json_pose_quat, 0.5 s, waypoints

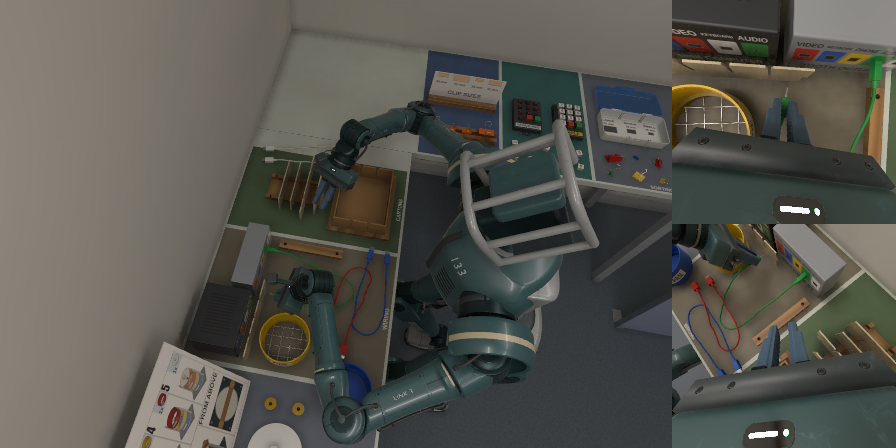R 453 -157 175, 33 54 -78, 87 -50 3, 14. L 521 78 52, 51 -10 -86, -19 -98 0, 10. Base. Camera 354 507 1221, 4 -50 -87, -99 -15 4
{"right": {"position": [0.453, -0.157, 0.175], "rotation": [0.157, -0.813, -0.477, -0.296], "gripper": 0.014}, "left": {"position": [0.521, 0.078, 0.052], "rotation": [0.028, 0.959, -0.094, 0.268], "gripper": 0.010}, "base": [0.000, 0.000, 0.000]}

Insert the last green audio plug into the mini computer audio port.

{"right": {"position": [0.514, -0.060, 0.143], "rotation": [0.165, -0.747, -0.579, -0.282]}, "left": {"position": [0.529, 0.126, 0.089], "rotation": [0.005, 0.963, -0.015, 0.268], "gripper": 0.000}}
